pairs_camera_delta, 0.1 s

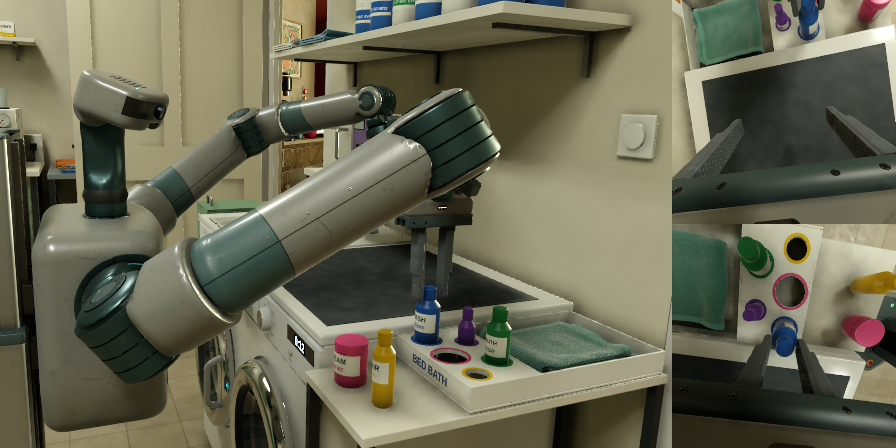R 165 117 1069, -3 98 19, -92 5 -39, 38. L 140 -6 1273, 22 97 -3, -91 20 -36, 128. Base. Camera 452, 3 -98 -19

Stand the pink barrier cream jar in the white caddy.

R: position x=+0 y=-11 z=-3 rotation rx=+0.1 ry=+0.0 rz=+0.0 | L: position x=+0 y=+0 z=+0
